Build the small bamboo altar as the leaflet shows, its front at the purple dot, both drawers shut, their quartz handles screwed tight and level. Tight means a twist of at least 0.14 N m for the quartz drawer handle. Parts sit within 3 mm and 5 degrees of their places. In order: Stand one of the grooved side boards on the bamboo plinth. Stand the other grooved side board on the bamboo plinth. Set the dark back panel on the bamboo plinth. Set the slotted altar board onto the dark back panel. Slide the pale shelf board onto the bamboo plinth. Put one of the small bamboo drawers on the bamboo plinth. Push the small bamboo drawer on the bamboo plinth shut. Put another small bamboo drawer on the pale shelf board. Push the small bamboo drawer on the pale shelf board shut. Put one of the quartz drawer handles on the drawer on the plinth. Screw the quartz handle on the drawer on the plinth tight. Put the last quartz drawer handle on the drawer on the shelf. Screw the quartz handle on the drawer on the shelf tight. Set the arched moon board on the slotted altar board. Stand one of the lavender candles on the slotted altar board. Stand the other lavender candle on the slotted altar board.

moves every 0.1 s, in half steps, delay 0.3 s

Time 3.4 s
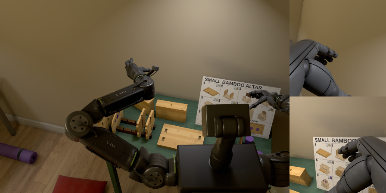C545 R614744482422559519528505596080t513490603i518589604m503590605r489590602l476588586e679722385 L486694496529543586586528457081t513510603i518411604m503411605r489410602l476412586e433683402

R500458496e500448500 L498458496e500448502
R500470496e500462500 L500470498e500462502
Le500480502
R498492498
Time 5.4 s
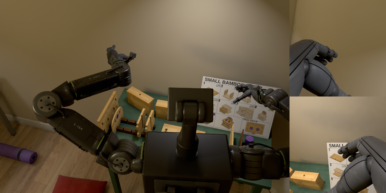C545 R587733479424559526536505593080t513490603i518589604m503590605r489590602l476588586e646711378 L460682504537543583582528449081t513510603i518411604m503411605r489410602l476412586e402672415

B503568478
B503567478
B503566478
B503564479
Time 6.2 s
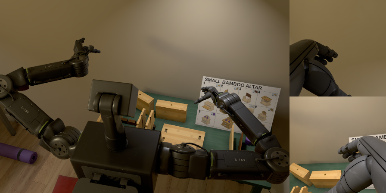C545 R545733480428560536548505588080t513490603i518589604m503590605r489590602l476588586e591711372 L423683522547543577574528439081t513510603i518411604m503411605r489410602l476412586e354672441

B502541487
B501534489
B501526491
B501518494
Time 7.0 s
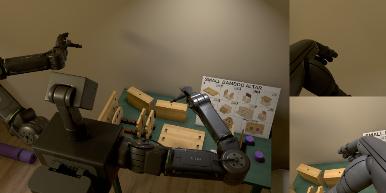C545 R525733483430560540553505585080t513490603i518589604m503590605r489590602l476588586e562710372 L406683532552543574570528435081t513510603i518411604m503411605r489410602l476412586e331672456

hold
hold
hold
hold
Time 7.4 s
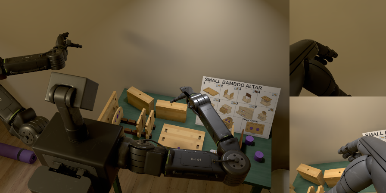C545 R526733482430559540553505585080t513490603i518589604m503590605r489590602l476588586e562711372 L407682531552543574570528435081t513510603i518411604m503411605r489410602l476412586e331672456

hold
hold
R501510504504500507500
R502522512507500515500t500502501i500498501m500497500r500497500l500498501
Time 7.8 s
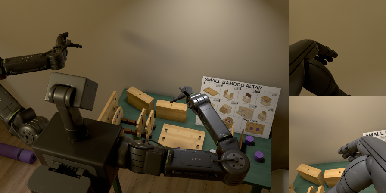C545 R526733483430560540553505585080t513490603i518589604m503590605r489590602l476588586e562711372 L406683531552543574570528435081t513510603i518411604m503411605r489410602l476412586e331672456

R502542525511500528500t500505501m500499500
R502558533513504540500t500517504i500491503m500495501r500495500l500496502
R500572538512510551500t500502501i500496501m500496500l500498501
R493578538507516561500t500504500i500493500m500491500r500492500l500495503
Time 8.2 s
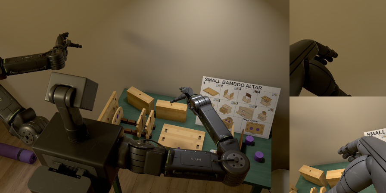C545 R526737486424549542552507585080t513493604i518587605m503588605r490587602l476586587e562712373 L407683531552543574570528435081t513510603i518411604m503411605r489410602l476412586e331672456

R485574532500520565500t500505498i500492499m500489499r500488500l500495503
R476568524492524566500t500508499i500491499m500488500r500488500l500494503
R471556516487524559500t500508499i500490499m500488500r500488500l501491503e499508536
R470546510486522553500t500510500i500489500m500488500r500488500l500488502e505480542
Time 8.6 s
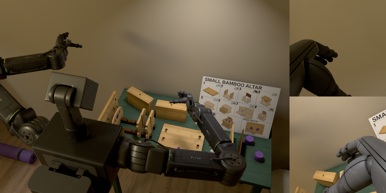C545 R525748492416522550554521582065t513501605i518578606m503579605r490579602l476581589e561723378 L407683531552543574570528435081t513510603i518411604m503411605r489410602l476412586e331672456

R473540507483522552500t500504500i500495500m500496500r500495500l500491501e505478541
R470540505480524555500t501516498i500493499m500497499r500496500l500493500e502490537
R466542505475528559500t500502500i500497500m500497500r500497500l500500499e498502539
R459542503473530559500t500503500i500496500m500496500r500497500l500497500
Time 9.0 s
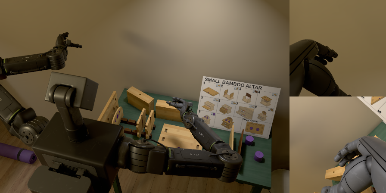C545 R519756495420497560552547571042t513511605i518566605m503565605r490565602l477568592e561723384 L407683531552543574570528435081t513510603i518411604m503411605r489410602l476412586e331672456

R456538500470530558500t500510499i500494500m500496500
R453532498470530558500t499500500i500500501m500499500l500499500
R453530496468530559500t500499500i500501500l500499500
R451528497468530559500i500502500
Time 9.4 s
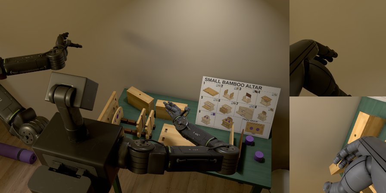C545 R512764497439480577539577551027t513521604i518560605m503562605r490562602l477565592e560724391 L407683531552543574570528435081t513510603i518411604m503411605r489410602l476412586e331672456

R450526495468530559500
R450524495468530559500
R450522495468530559500
R450522495470532558500
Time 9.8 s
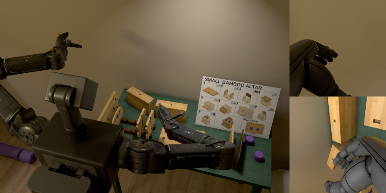C545 R506768497460478589518593532032t513517604i518562605m503562605r490562602l477564592e559727397 L407683531552543574570528435081t513510603i518411604m503411605r489410602l476412586e331672456

R450522495470532558500
R453520496470534558500
R453518496470534556500
R453516496470534556500
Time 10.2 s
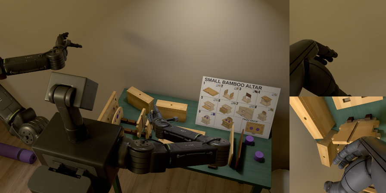C545 R497773497489487599483598511032t513517604i518562605m503562605r490562602l477564592e556732403 L406683531552543574570528435081t513510603i518411604m503411605r489410602l476412586e331672456

R453516496470534556500
R453518496470534558500
R456518500470534558500
R458520501470536556500
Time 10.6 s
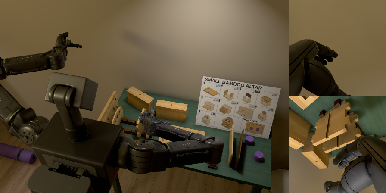C545 R490777497509503600455589501032t513517604i518562605m503562605r490562602l477564592e551738409 L406683531552543574570528435081t513510603i518411604m503411605r489410602l476412586e331672456

R461520502470536556500
R461520502470536556500
R464522505470536556500
R465524507470536556500
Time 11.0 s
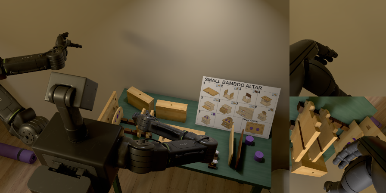C545 R483781497525528593427568500032t513517604i518562605m503562605r490562602l477564592e546743414 L406683531552543574570528435081t513510603i518411604m503411605r489410602l476412586e331672456

R468526512469536554500
R473532515467534555500
R480536521469530552500
R487540525469526548500
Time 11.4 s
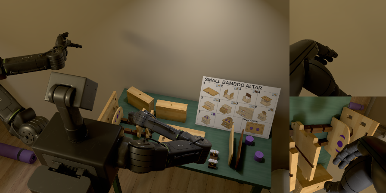C545 R477787498531554578409540508032t513517604i518562605m503562605r490562602l477564592e541749417 L406683531552543574570528435081t513510603i518411604m503411605r489410602l476412586e331672456

R495536525473520540500
R500530519478512530500
R502520512485506519500
R502510506
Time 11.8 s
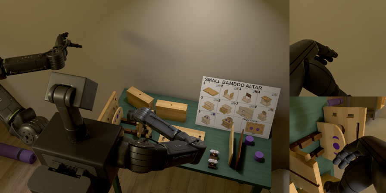C545 R474795503522578559403512520032t513517604i518562605m503562605r490562602l477564592e536752419 L406683531552543574570528435081t513510603i518411604m503411605r489410602l476412586e331672456

hold
hold
hold
hold
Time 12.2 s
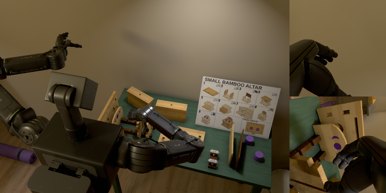C545 R474797504518582554403507521032t513517604i518562605m503562605r490562602l477564592e536752420 L406683531552543574570528435081t513510603i518411604m503411605r489410602l476412586e331672456

hold
R501498497
R501498496
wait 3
R503506501
R504516505
R503530510
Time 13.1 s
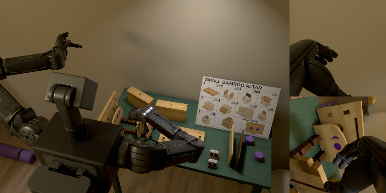C545 R474797504518582555403507521032t513517604i518562605m503562605r490562602l477564592e536752420 L406683531552543574570528435081t513510603i518411604m503411605r489410602l476412586e331672456

R504542511
R505554515501500502500
R507560515
R506552513
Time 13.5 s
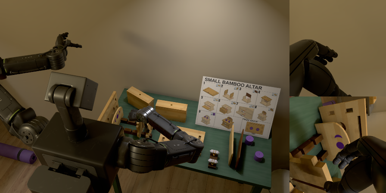C545 R474803506518582554403507521032t513517604i518562605m503562605r490562602l477564592e534753421 L406683531552543574570528435081t513510603i518411604m503411605r489410602l476412586e331672456

R505536509t500502500i500498500m500498500r500497500l500498500
R504520505t500505500i500495500m500495500r500495500l500496500
Rr500495500
R499504498t500504500i500495500m500495500r500495500l500496500
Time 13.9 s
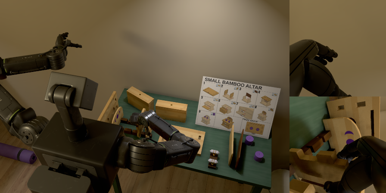C545 R475811508517582554402507521031t513517604i518561605m503562605r490561602l477564592e531756422 L406683531552543574570528435081t513510603i518411604m503411605r489410602l476412586e331672456

R499502498t500503500i500495500m500495500r500495500l500495500
Rt500503500i500495500m500495500r500495500l500495500
Rt500503500i500495500m500495500r500495500l500495500
Rt500504500i500495500m500495500r500494500l500494500
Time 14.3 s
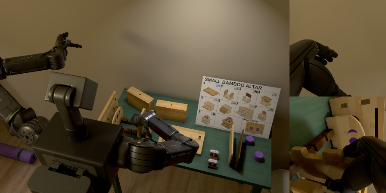C545 R475813509517582555402507521020t513523604i518555605m503555605r490555602l477559592e530756422 L406683531552543574570528435081t513510603i518411604m503411605r489410602l476412586e331672456

Rt500504500i500495500m500495500r500494500l500494500
Rt500504500i500495500m500495500r500494500l500494500
Rt500499500i500499500m500495500r500494500l500494500
Rm500495500l500494500
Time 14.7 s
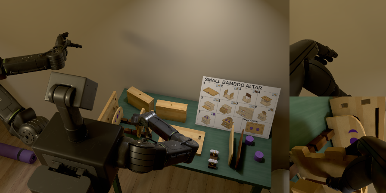C545 R475813509517582555402507521010t513526605i518549606m503549605r490547603l476551592e530756422 L406683531552543574570528435081t513510603i518411604m503411605r489410602l476412586e331672456

Rt500505499i500497499m500500499r500499499l501495500
Rt500511497i500495498m500500499r500498499
Rt501516496i500493498m500500499
Ri499493498m500498499r500499499
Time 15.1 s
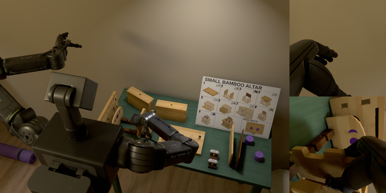C545 R475813509517582555402507521010t513524605i518548605m503545606r489543603l476544592e530756422 L406683531552543574570528435081t513510603i518411604m503411605r489410602l476412586e331672456

Rr501498499
hold
R499496498l500499499
R499488498t500513496
R499476498
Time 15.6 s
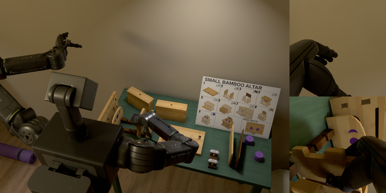C545 R475813509517582555402507521007t513526605i517547606m503546605r489544603l477543592e530756422 L406683531552543574570528435081t513510603i518411604m503411605r489410602l476412586e331672456

R499454498
R497434499501504502500
R489414504504516507500
R476402512507530515500
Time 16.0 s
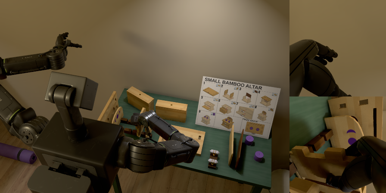C545 R475810509517582555402507521008t513526605i517547606m503546605r490544603l477543592e531755422 L406683531552543574570528435081t513510603i518411604m503411605r489410602l476412586e331672456

R466390519513544521500i500492497
R461386523517552526500
R466386524522560531500
R475392521526562534500
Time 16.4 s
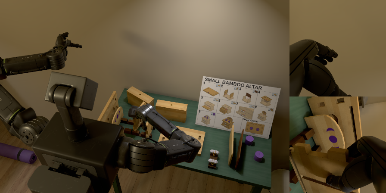C545 R471791511521581555408497540007t513527605i517547606m503546605r490544603l477543591e531755422 L406683531552543574570528435081t513510603i518411604m503411605r489410602l476412586e330672456

R488402516528564535500
R502416514530564534500
R518432509530562534500
R530448503533560536500e433546469
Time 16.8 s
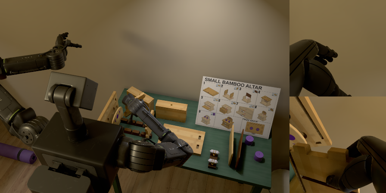C545 R467772516525578557432472568007t513526605i518547606m503546605r490544603l477543591e521764421 L406683531552543574570528435081t513510603i518411604m503411605r489410602l476412586e330672456

R547466495533558538500e454540460
R560482489536556539500e466534454
R574498482538554538500e471534444
R584510475538554540500e485528440
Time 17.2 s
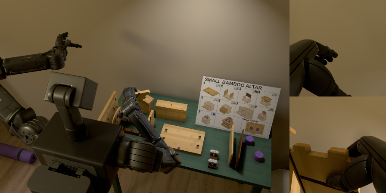C545 R473763517529573561470446579007t513526605i518547606m503546605r490544603l477543591e509772417 L406683531552543574570528435081t513510603i518411604m503411605r489410602l476412586e331672456

R595524469537550543500e486528431
R604534464538548545500e480528426
R610546458538546545500e471528423
R616552454538546547500e468522428
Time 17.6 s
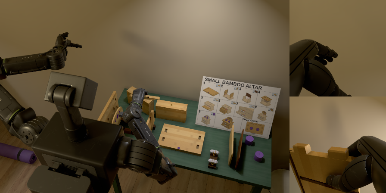C545 R488765513532567567511427567008t513526605i518547606m503546605r490544603l477543591e506777406 L406683531552543574570528435081t513510603i518411604m503411605r489410602l476412586e331672456

R618556449537544549500e484514436
R619560445536544552500e495508445
R622562442536542553500e503504451
R622564442534542554500e498502456
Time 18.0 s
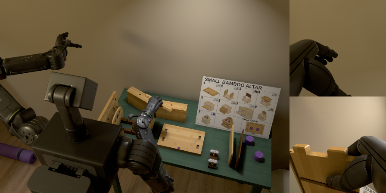C545 R509773506532560573549424542008t513526605i518547606m503546605r490544602l477543591e503781393 L406683531552543574570528435081t513510603i518411604m503411605r489410602l476412586e331672456

R621562440534540554500e494502462
R618562437533538557500t499513496i499491497r500499500e490502468
R614560436531538557500e491502471
R610558437529536558500
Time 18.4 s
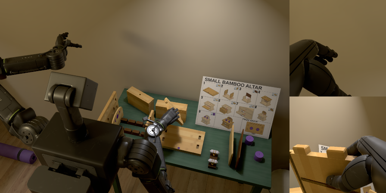C545 R528783497531555577576437514007t513526605i518547606m503546605r490544602l477543591e503782384 L406683531552543574570528435081t513510603i518411604m503411605r489410602l476412586e331672456

R604554439527534557500
R595552442524532553500
R571550454517524541500
R545550469511516528500
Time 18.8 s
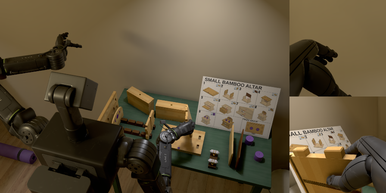C545 R550794485529550581595472484007t513527605i517547606m503546605r490544603l477543591e502782380 L406683531552543574570528435081t513510603i518411604m503411605r489410602l476412586e331672456

R522546482e501500502
R508538491502504506500
R501522497
R499510498
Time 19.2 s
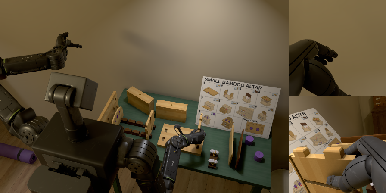C545 R557801481528549582596488474007t512527605i517547606m503546605r490544603l477543591e501782379 L406683531552543574570528435081t513510603i518411604m503411605r489410602l476412586e331672456

Ri500491496m500499500r500498499
hold
hold
hold
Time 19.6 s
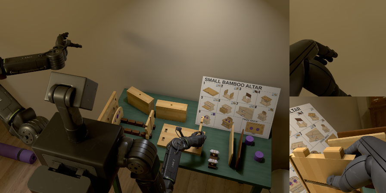C545 R558805480529549582596489473007t512527605i517547606m503546605r489544603l477543591e501782379 L406683531552543574570528435081t513510603i518411604m503411605r489410602l476412586e331672456

R501500497497500499500
R502500499494500496500
R502502499494500496500
R502504499494500496500
R501508497
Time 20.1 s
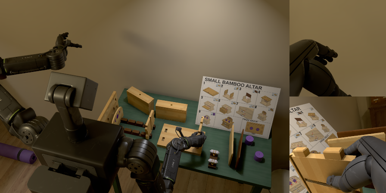C545 R558805480529551581596488473008t512527605i517547605m503546605r489544603l477543591e501782379 L406683531552543574570528435081t513510603i518411604m503411605r489410602l476412586e331672456

R501510497
R501512497
R499512498
R499512498
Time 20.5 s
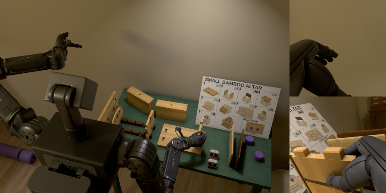C545 R558806480530552580595485474008t512527605i517547605m503546605r489544603l477543591e501782380 L406683531552543574570528435081t513510603i518411604m503411605r489410602l476412586e331672456

R499512498
R501514497
R502498499
hold
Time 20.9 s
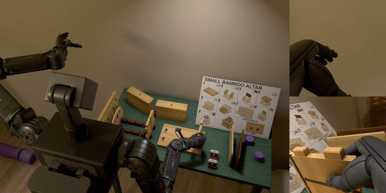C545 R558808480530552580595485474007t513527605i517547605m503546605r489544603l477543591e500782380 L406683531552543574570528435081t513510603i518411604m503411605r489410602l476412586e331672456

hold
hold
R499498496
hold
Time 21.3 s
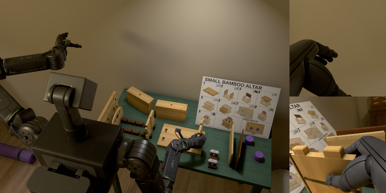C545 R558808481530552580595485474007t514527605i517547605m503547605r489544603l477543591e500782380 L407683532552543574570528435081t513510603i518411604m503411605r489410602l476412586e331672456

hold
R501496497e508498499
R501492497e516496497
R499492498500498500500
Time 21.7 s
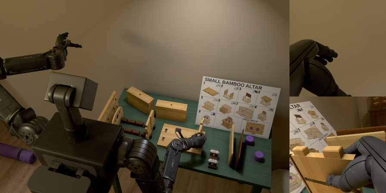C545 R558808480530552580595485474007t513527605i517547605m503547606r489544603l477543591e500782380 L406683531552543574570528435081t513510603i518411604m503411605r489410602l476412586e331672456

hold
R499498496
R499502496501498502500
R499506498
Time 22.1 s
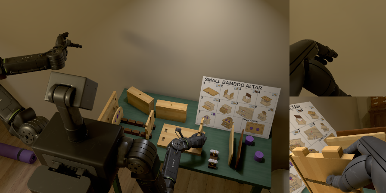C545 R558807480530552580595485474007t513527605i517547605m503547605r489544603l477543591e502781379 L406683531552543574570528435081t513510603i518411604m503411605r489410602l476412586e331672456

R499510498
R501512497
R501514497t498512496
R500498500
